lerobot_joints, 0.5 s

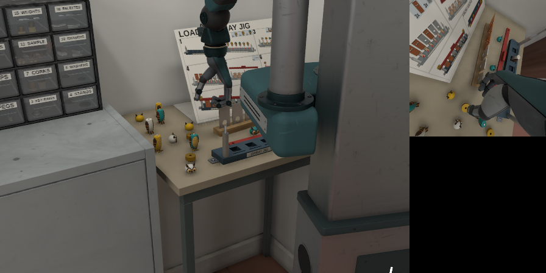R joints -25 39 113 27 119, 479 217 110, 5 60 -80, -6 -80 -60, 27, tips 15 30 125, 23 72 99, 5 72 105. Torso joints 720. Base. Camera -708 412 551, 90 -15 -42, -17 -98 -2
{"j1.pos": -24.7, "j2.pos": 39.4, "j3.pos": 113.2, "j4.pos": 27.2, "j5.pos": 119.2, "grip.pos": 28, "thumb_x.pos": 15.3, "thumb_y.pos": 30.0, "thumb_z.pos": 124.5, "index_x.pos": 23.2, "index_y.pos": 72.4, "index_z.pos": 99.4, "middle_x.pos": 4.8, "middle_y.pos": 71.9, "middle_z.pos": 105.0, "t1.pos": 720.0, "forward.pos": 0.0, "left.pos": 0.0, "turn_left.pos": 0.0}

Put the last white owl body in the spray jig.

{"j1.pos": -35.5, "j2.pos": 51.1, "j3.pos": 92.0, "j4.pos": 37.2, "j5.pos": 148.6, "grip.pos": 28, "thumb_x.pos": 15.3, "thumb_y.pos": 30.1, "thumb_z.pos": 124.5, "index_x.pos": 23.2, "index_y.pos": 72.5, "index_z.pos": 99.3, "middle_x.pos": 4.8, "middle_y.pos": 71.8, "middle_z.pos": 105.1, "t1.pos": 719.9, "forward.pos": 0.0, "left.pos": 0.0, "turn_left.pos": 0.0}
